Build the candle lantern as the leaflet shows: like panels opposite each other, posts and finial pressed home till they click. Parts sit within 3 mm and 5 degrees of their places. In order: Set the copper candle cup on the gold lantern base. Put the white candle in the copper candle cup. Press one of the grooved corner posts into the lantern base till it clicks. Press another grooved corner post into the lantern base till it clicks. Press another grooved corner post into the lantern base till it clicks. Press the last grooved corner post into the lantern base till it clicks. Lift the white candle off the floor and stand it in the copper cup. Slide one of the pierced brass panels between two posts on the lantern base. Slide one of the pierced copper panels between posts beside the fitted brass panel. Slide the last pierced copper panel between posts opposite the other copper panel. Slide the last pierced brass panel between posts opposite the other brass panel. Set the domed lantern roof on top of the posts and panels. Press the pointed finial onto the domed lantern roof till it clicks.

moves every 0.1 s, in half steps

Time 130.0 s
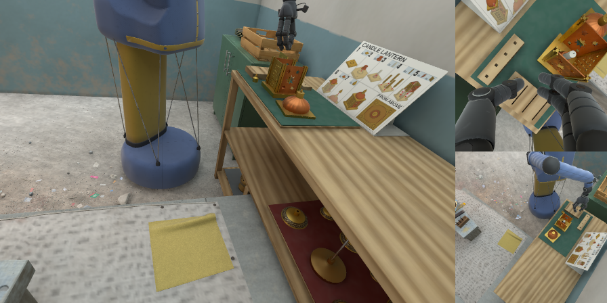C536 R577551544518596477435494424026t500475676i515523678m485523678e511412483

R508502545500538500500
R509502547499536498500
R509500547497536499500e535518567
R507502544498538501500e533520564
R507506539499538498500e524512567
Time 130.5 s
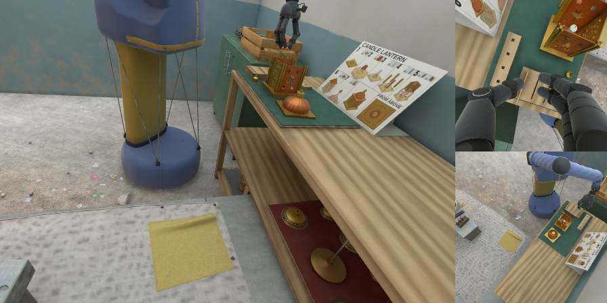C536 R579551556509595471412493452026t500475676i515523678m485523678e520416499

R507518530498536496500e519506571
R503524523496532497500e523516560
R500524513497522499500e525526534
R499520503499514498500e520524517
R497510499
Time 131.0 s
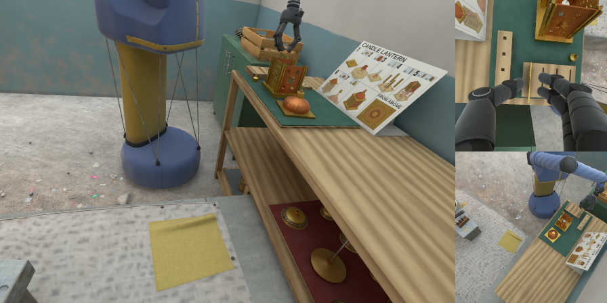C536 R581557562502594467403494476026t500475676i515523678m485523678e524419511

R496502500499502498500
hold
hold
R499508498t500503500i500497500m500496500
R501520497502500499500t500504500i500496500m500495500
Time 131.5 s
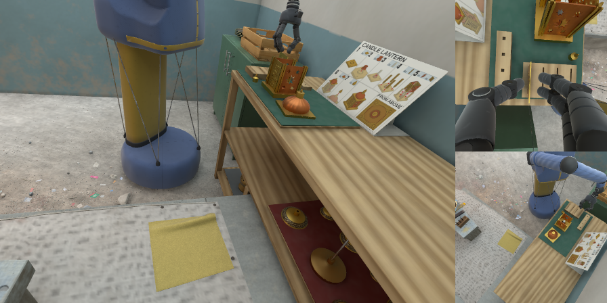C536 R581558562502594467403494477026t500475676i515523678m485523678e525419512

R501528497t500504500i500496500m500495500
R499530498t500504500i500496500m500495500
R498524501t500504500i500496500m500495500
R497516499t500504500i500496500m500495500
R497506499t500504500i500496500m500495500
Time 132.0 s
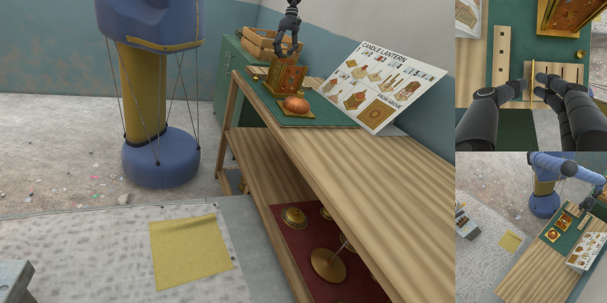C536 R581565562503594467403495477013t500482676i515517678m485516678e528424512

Rt500504500i500496500m500495500
R497498499t500504500i500496500m500495500
Rt500504500i500496500m500495499
Rt500504500i500496500m500495499
Rt500499500i500496500m500499500
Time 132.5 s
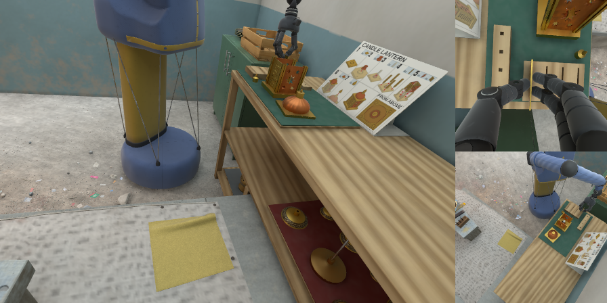C536 R581566562503594467403495477000t500487676i515511678m485510678e528424511

Rt500499500i500499500
Rt500506497i500497498m500495497
R497496499t500514494i500492496m500490495
R497482499t500518492i500488495m500487494
R497466499
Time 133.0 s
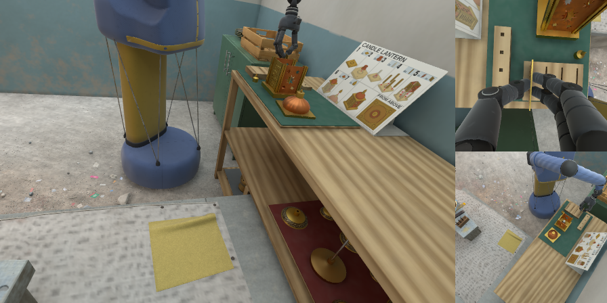C536 R581565561503594467403495477000t500489676i515509677m485509677e528424511

R497458499t500515493
R496452497i500489495
R502438490
R508428476e472464494
R520432449
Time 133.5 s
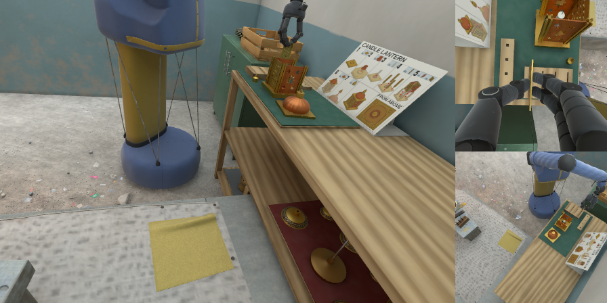C536 R583548558503595467403495477000t500489676i515509677m485509677e521415509

R531440425500502500500
R532450415
R530452410e476480472
R520452408498500501500e463460490
R507450410e460458489
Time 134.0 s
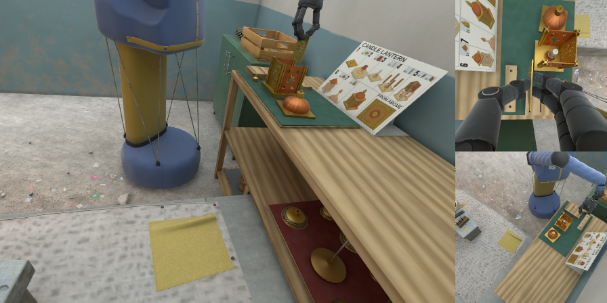C536 R591535534502594467403494478000t500489676i515509677m485509677e511406500

R495448408e461470469
R485452406500502500500e462480454
R479456409e462482454
R477464422
R480484440
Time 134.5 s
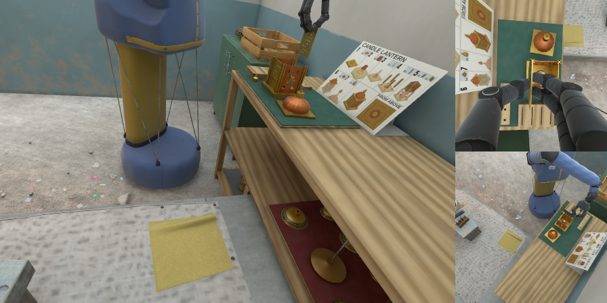C536 R587525511502595468403494478000t500489676i515509677m485509677e498397487

R485506458498500501500
R492516477
R495516491
hold
R496500500
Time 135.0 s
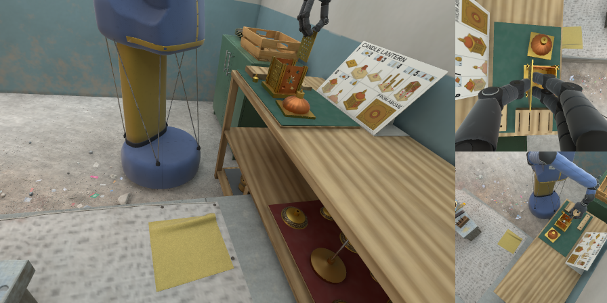C536 R586528507501594467403493478000t500489676i515509677m485509677e498399483

hold
hold
R496504500
R496510500499498498500
R496510500497496499500
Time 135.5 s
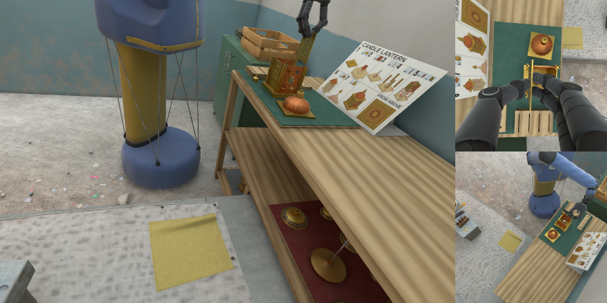C536 R586530507502594466403494477000t500489676i515509677m485509677e498399483

R494506501
R496508502
R497512499
R497528499
R497546499e530528498
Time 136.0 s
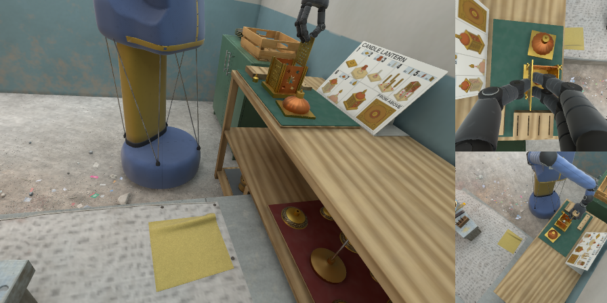C536 R586535507502594466403493477000t500489676i515509677m485509677e500401483

R497564499e538538496
R497572499e542544494
R496574500e543548491
R496570500e541548492
R496560500e536542495
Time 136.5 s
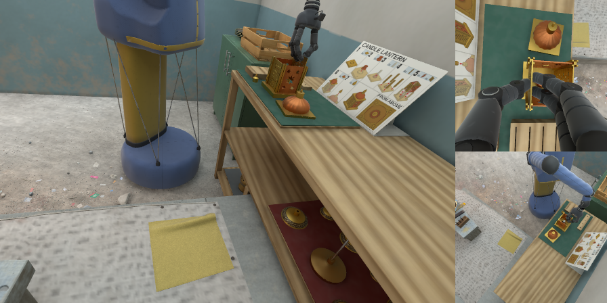C536 R586555507501594466403493477000t500489676i515509677m485509677e509411481

R497548499e529536496
R497530499e521528498
R496518500e515520499
R498506501
R498500501
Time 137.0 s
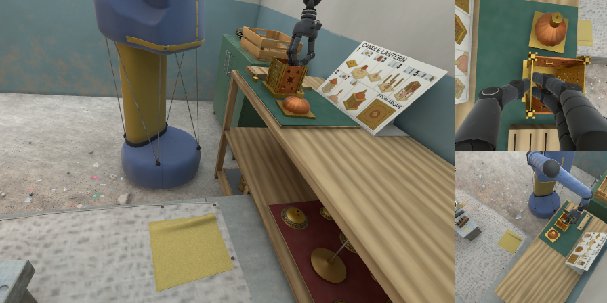C536 R586562507502594466403493477000t500489676i515509677m485509677e513415481

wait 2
Rt500507497i500494498m500494498
R497494499t500501500i500499500m500499500
R497478499t500498500i500502500m500501500
R496458497502498499500t500498500i500503500m500503500
R496442497503488501500t500497499i500504499m500504499
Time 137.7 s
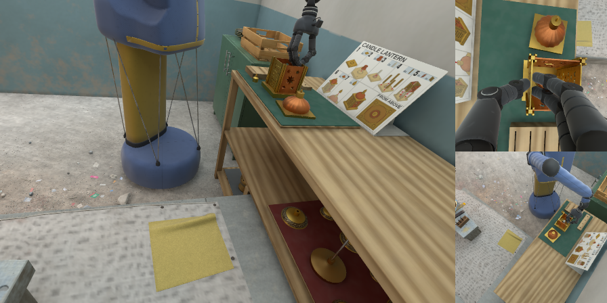C536 R586557507502594466403494476001t500487676i515511678m485510678e511413480

R498438492504476503500t500492500i500508500m500509500
R503454476506468503500t500484500i500516500m500517500e466476477
R508478455506466503500t500482501i500519501m500519501e472494460
R514500436505464502500t500486500e484528427
R517514428505464502500m500508500e488546409
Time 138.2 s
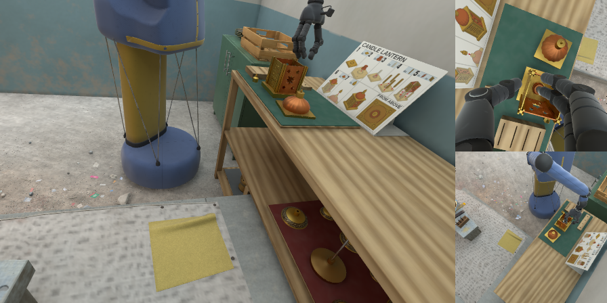C536 R588548501508595471412493453035t500470676i515528678m485528678e501409470

R512520424505466502500t500497500e486558401
R504518426504466500500e479556405
R493518427502466499500i500501500e471560402
R485518429502464499500e463552409
R475520427502464499500
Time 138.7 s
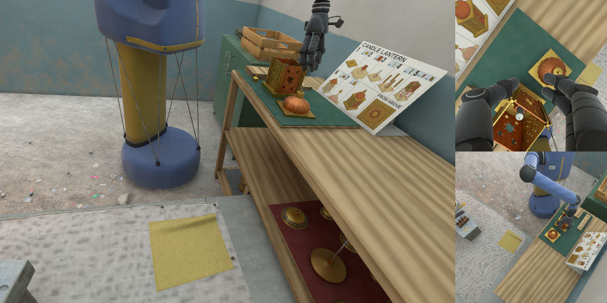C536 R589554479515597480436494424045t500465676i515533678m485533678e492422443

R467520429501464497500
R462520432503466496500e440550412
R461524435504466498500e442562411
R471534450502470499500e459554435
R481536472501476497500e480554454
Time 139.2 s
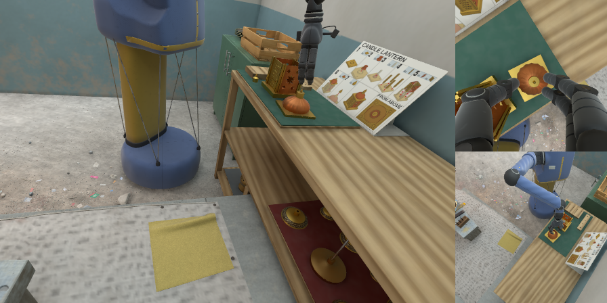C536 R581561462522597488463497407045t500465676i515533678m485533678e475432423

R490528489499484498500e496552466
R495518496499492498500e505542479
R498510501e509526491
R498502501
R498498501500500500500
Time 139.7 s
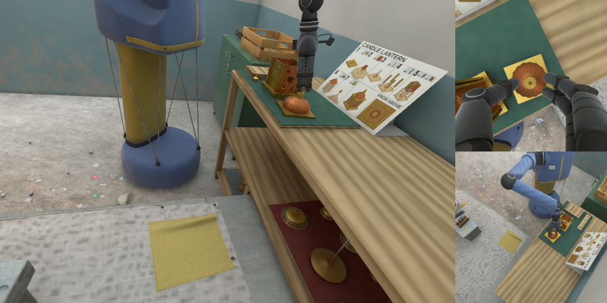C536 R580566460524597490470497405045t500465676i515533678m485533678e473439417

hold
R498500501t500504500i500496500m500496500
R498510501t500503499i500497499m500498499
R496520502t500510497i500492498m500492498
R497528504t500502500i500498500m500499500
R497530504t500508498i500493499m500494499
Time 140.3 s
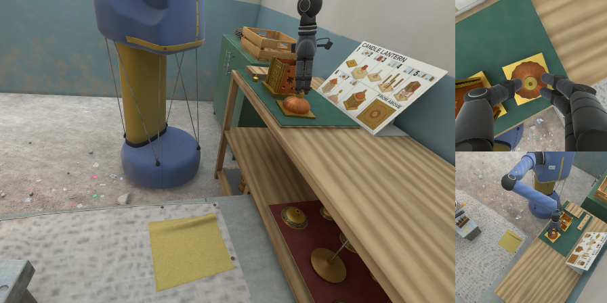C536 R580570460524597490470497405033t500473675i515527677m485528677e475441417

R498526501503500501500t500497502i500501501m500501501
R497518499t500504500i500497500m500497500
Rt500496502i500503501m500502501
hold
hold
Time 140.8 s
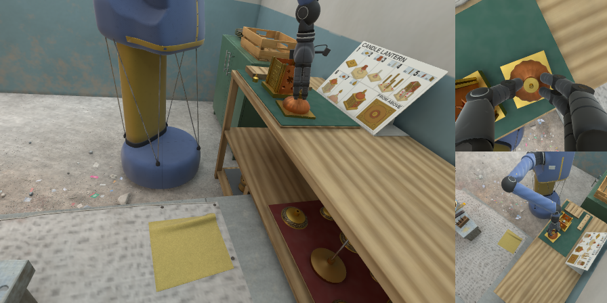C536 R580575460523597491470498404033t500472676i515527678m485527678e476444416

hold
hold
R499498503
hold
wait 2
Rt500505500i500495500m500496500
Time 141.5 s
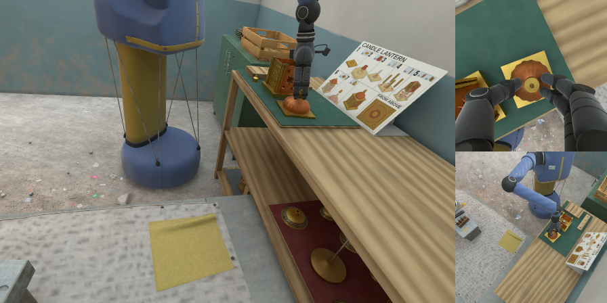C536 R580574461523597491470498404035t500471677i515528678m485528678e476444416

hold
Rt500505500i500495500m500496500
Rt500505500i500495500m500496500
Rt500505500i500495500m500496500
Rt500501500i500495500m500496500
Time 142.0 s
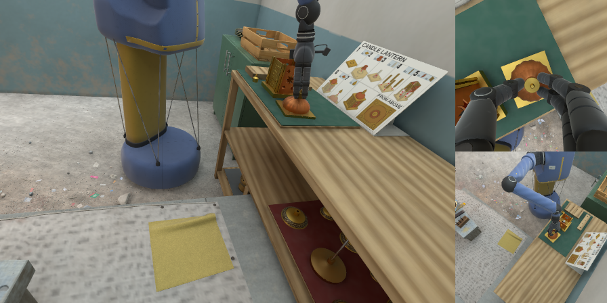C536 R580574461523597491470498404022t500477677i515521678m485522678e476444416

Rt500499499i500495500m500496500
Rt500506498i500497499m500498499
Rt500515495i500492497m500493498
Rt500523491i500486494m500487495
R498488501t500524490i500484493m500485494
R497468499i500483493m500484494
R498438501499498498500
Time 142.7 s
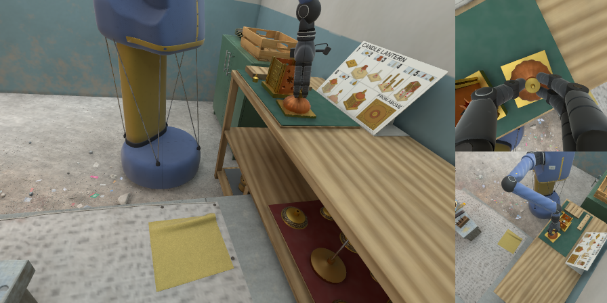C536 R580572461523597491470498405018t500479676i515519678m485520678e475443416

R498410501e485456515
R497392504498498501500e483448520
R497386504e482448521
R496392513501498502500e487452523
R495398530501496502500e494452528
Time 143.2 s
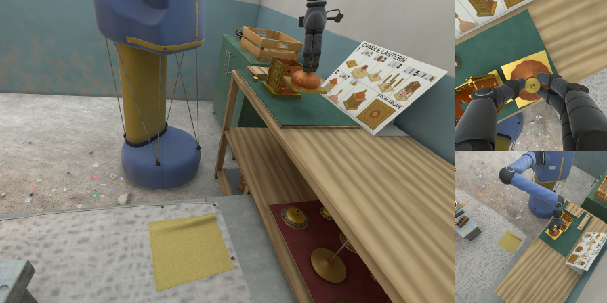C536 R580546462523597491472497404018t500479676i515519678m485520678e467429420

R490414555498496501500e507456535
R485440580498494501500e523464540
R484464599499492503500e536472542
R483482606499492503500e546480544
R483492601499494503500e547486543
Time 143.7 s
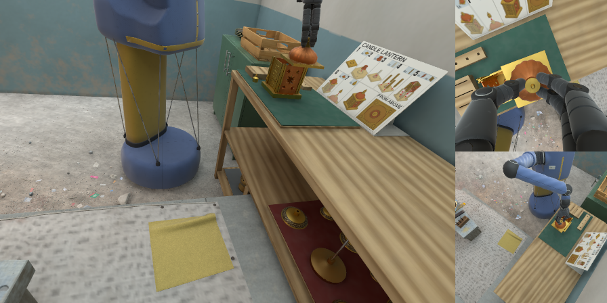C536 R577533480523597491478496403018t500479676i515519678m485520678e471419429

R483496597499494503500e547488543
R485498583501494502500e542492537
R487502566e536496531
R488506542501498502500
R493512522
